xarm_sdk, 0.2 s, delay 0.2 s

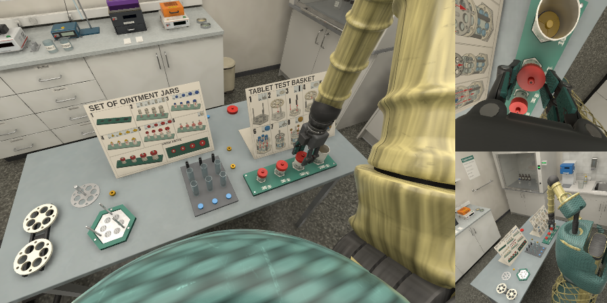R 484 -472 964, 0 1 -100, -100 -8 0, 49. Base. Head -20 51. Camera 121 -25 1602, 59 -21 -78, -34 -94 0
arm.set_servo_cartesian([484.5, -471.6, 964.5, -180.0, 0.4, -85.6])
arm.set_gripper_position(372)
base.move(0.0, 0.0, 0.0)
head.move(-19.6, 51.3)

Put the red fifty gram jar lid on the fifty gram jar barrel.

arm.set_servo_cartesian([483.9, -473.8, 961.2, -180.0, -0.1, -136.0])
arm.set_gripper_position(297)
base.move(0.0, 0.1, 0.0)
